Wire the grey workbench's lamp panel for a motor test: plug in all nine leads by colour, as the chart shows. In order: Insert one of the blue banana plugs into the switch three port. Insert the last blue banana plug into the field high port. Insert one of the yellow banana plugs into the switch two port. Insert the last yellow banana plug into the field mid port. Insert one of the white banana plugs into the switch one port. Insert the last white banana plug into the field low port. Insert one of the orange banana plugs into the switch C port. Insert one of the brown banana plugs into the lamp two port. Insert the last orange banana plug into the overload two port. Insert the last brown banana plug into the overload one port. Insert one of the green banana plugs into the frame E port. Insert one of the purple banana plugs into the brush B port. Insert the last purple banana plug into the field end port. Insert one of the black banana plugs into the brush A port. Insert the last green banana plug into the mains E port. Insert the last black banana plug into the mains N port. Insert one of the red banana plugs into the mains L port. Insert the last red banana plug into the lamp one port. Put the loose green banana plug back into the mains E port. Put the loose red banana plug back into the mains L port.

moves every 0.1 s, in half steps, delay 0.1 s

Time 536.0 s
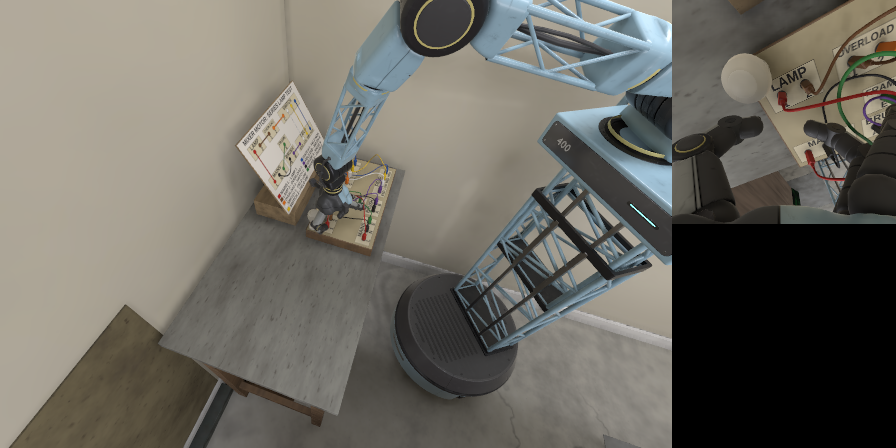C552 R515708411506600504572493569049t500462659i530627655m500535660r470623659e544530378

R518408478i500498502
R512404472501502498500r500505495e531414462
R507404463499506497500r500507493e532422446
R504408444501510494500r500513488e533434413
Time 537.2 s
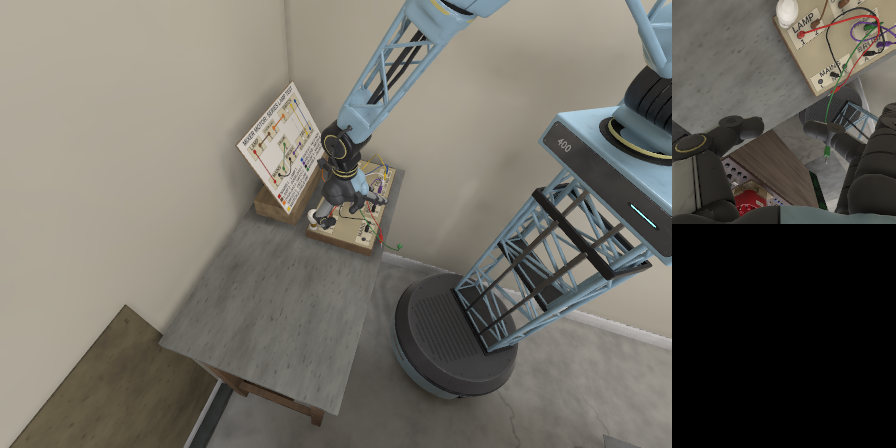C552 R518667383506600503581493558048t500463658i530625657m500535660r470628654e562497350

Rr500498502
Rr500499501
hold
Rr500499500
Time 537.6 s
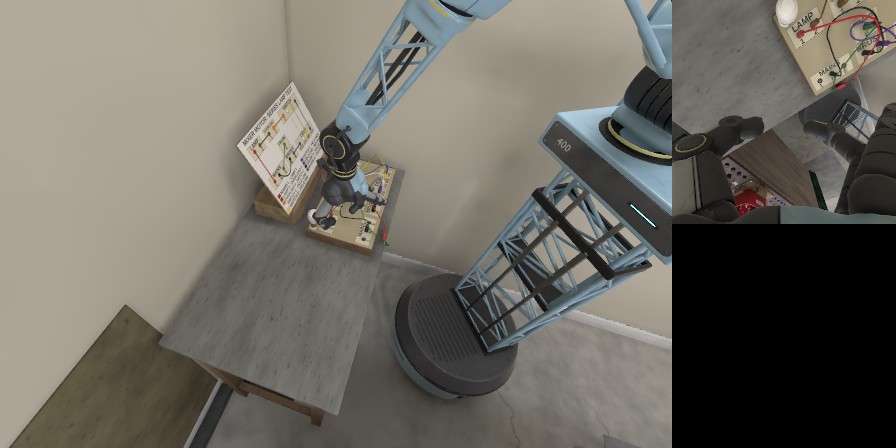C552 R518667383507600503581493558048t500463658i530625657m500535660r470625657e562498350

hold
Rr500501499
Rr500503497
Rr500503497
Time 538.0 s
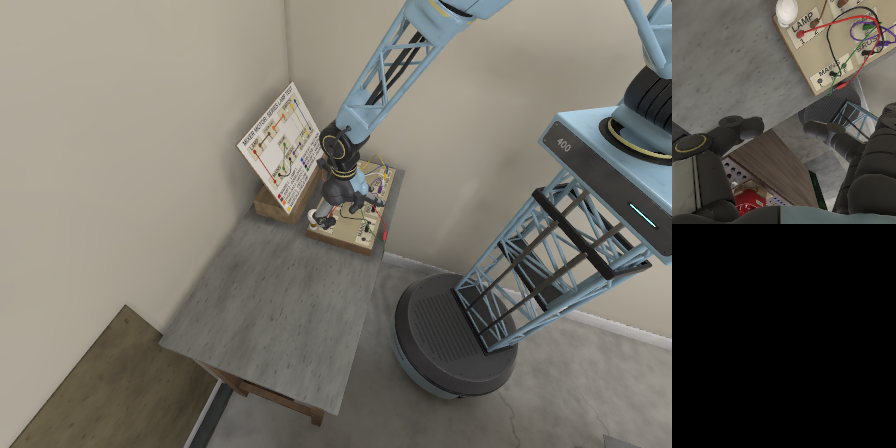C552 R518667383507600503581493558048t500463658i530625657m500535660r470621660e562498350

Rr500504496
Rr500503497
Rr500503497
hold
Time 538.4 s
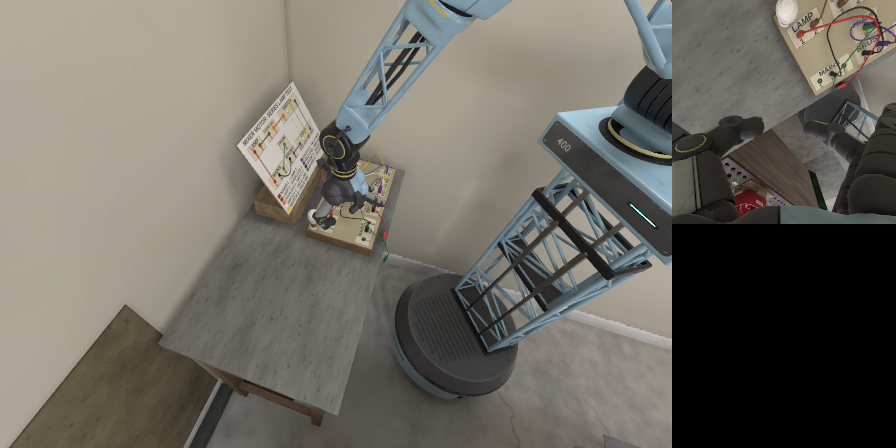C552 R518667383507600503581493558048t500463658i530625657m500535660r470620661e562498350

hold
Rr500503497
Rr500503497
Rr500503497
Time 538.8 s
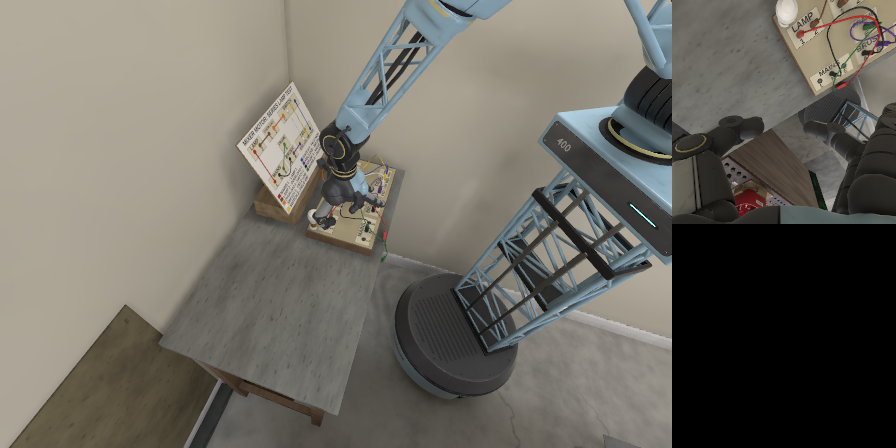C552 R518667383507600503581493558048t500463658i530625657m500535660r470618663e562498350

Rr500503497
Rr500504496
hold
Rr500506495
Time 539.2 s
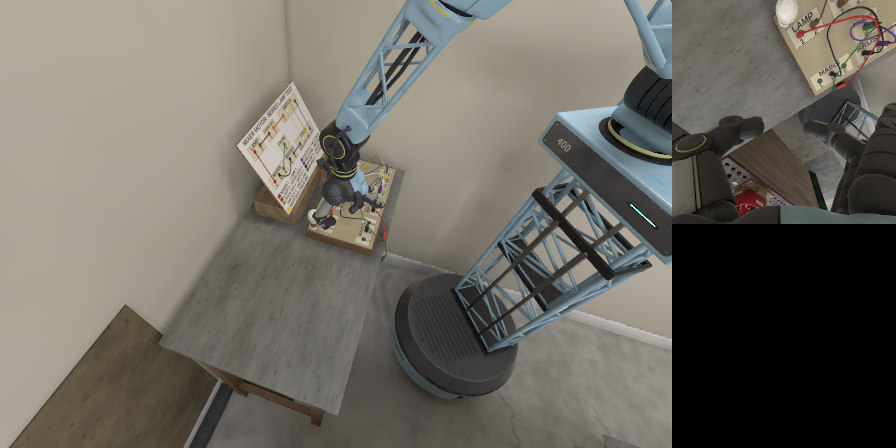C552 R518667383507600503581493558048t500463658i530625657m500535660r470615665e562498350

hold
R507502499502500501500t500503500m500496500r500509492
R517508497504498504500t500506500m500493500
R535518493510496512500t500510500m500490500
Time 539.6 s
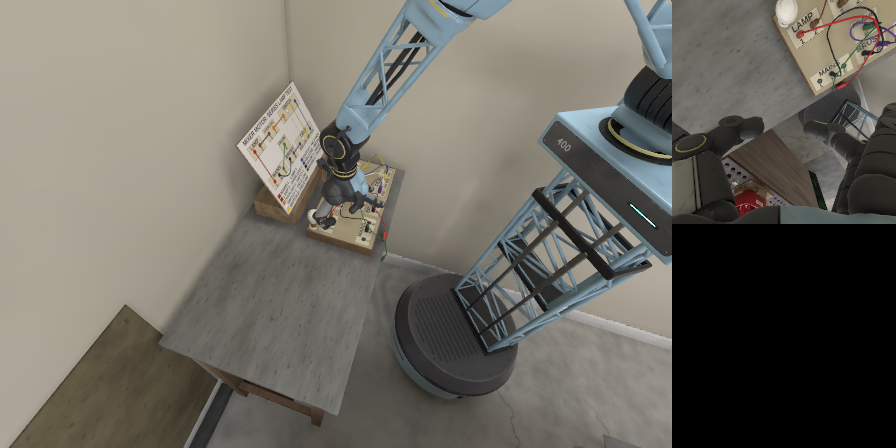C552 R519667383506600504581493558046t500464658i530625657m500533660r470619662e562497349

R555528490518494518500t500507500m500494500
R567534487522494522500t500505500m500495500
R572534487524494523500t500503500m500495500
R572534490524494523500m500496500
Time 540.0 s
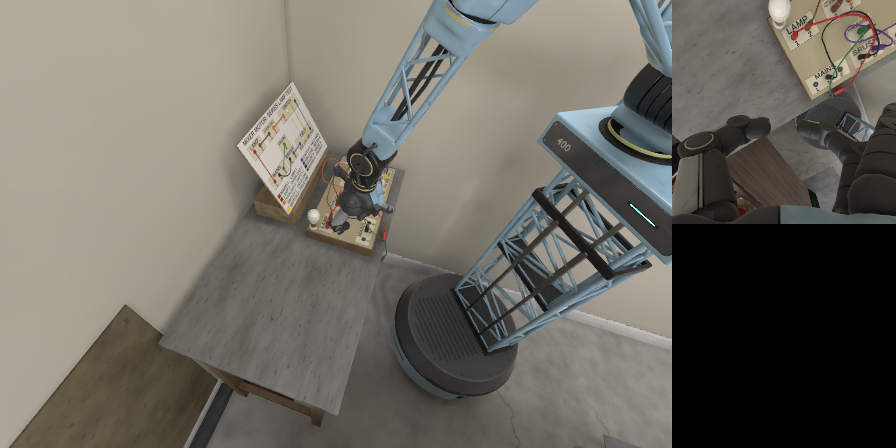C552 R530673381493599515579496561030t500472658i530625657m500525660r470620661e563495349

R575538489523494525500t500503500e480526508
R576540487524496528500t500499499m500499499e475552474
R574546486523496530500t500502498i500498502m500494497r500503497e472580436
R572550494524496528500t500502500i500500499m500499500r500505496e471606420
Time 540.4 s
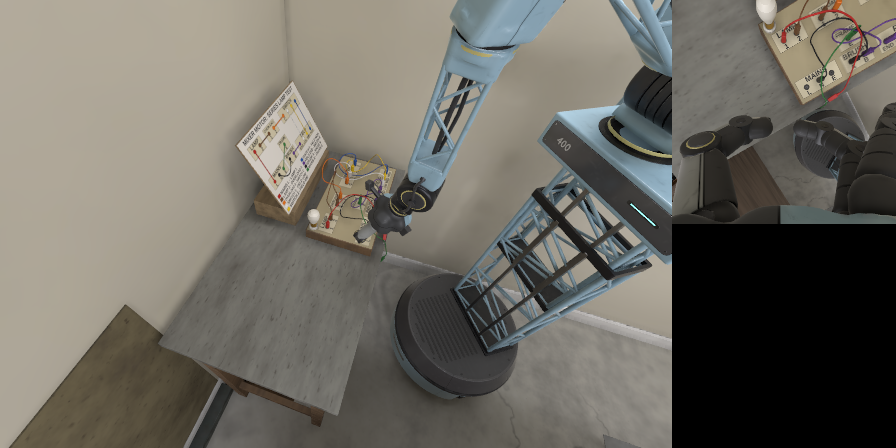C552 R544681380474592530577501564025t500474658i530625657m500522660r470620661e559504346

R563554503522496527500t500502500i500499500m500498500r500504496e470622422
R552554513522496527500i500502498m500503502r500505496
R545554518520496526500t500501500i500503497r500505496
R541554521520496523500i500503497r500503497
